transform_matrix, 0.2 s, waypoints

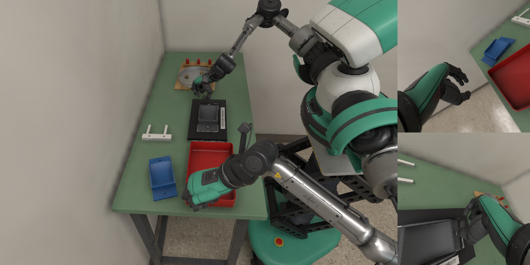R 503 -218 71, -1 0 -100, 82 -58 -1, 5, tips 17 32 106, 18 62 108, 6 44 74, -10 41 66, -21 39 60. L 464 332 168, 0 0 -100, -100 1 0, 21, tips 15 -29 124, 24 -65 125, 6 -64 125, -10 -40 66, -22 -39 60. Base. Camera 448 622 695, 6 -70 -71, -100 -7 -2
right matrix: 0.576 0.817 -0.005 0.503 0.817 -0.576 0.004 -0.218 0.000 -0.006 -1.000 0.071; gripper: 0.005; thumb: 0.017 0.032 0.106; index: 0.018 0.062 0.108; middle: 0.006 0.044 0.074; ring: -0.010 0.041 0.066; little: -0.021 0.039 0.060
left matrix: -0.008 -1.000 -0.002 0.464 -1.000 0.008 0.004 0.332 -0.004 0.002 -1.000 0.168; gripper: 0.021; thumb: 0.015 -0.029 0.124; index: 0.024 -0.065 0.125; middle: 0.006 -0.064 0.125; ring: -0.010 -0.040 0.066; little: -0.022 -0.039 0.060
base: 0.000 0.000 0.000

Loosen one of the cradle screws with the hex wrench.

right matrix: 0.279 0.960 0.004 0.510 0.960 -0.279 0.009 -0.216 0.010 0.001 -1.000 0.069; index: 0.018 0.061 0.108; ring: -0.010 0.041 0.067
left matrix: 0.000 -1.000 0.000 0.464 -1.000 0.000 0.000 0.332 0.000 0.000 -1.000 0.169; index: 0.024 -0.064 0.125; middle: 0.006 -0.065 0.125
base: 0.000 0.000 0.001
